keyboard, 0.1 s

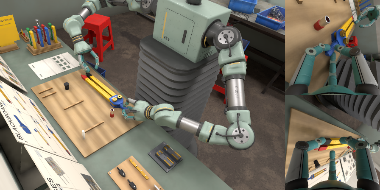R -212 732 997, 43 77 -47, 52 -64 -56, 44, tips 0 -30 147, 26 15 147, -26 15 147. L -1 756 741, -64 50 58, -37 -87 34, 14, tips 0 15 147, 14 -7 147, -14 -7 147. Base. Camera 1586, 7 67 74, 100 -10 0

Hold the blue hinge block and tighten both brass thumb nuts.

R> r2 L> z10 index 0 0 -1
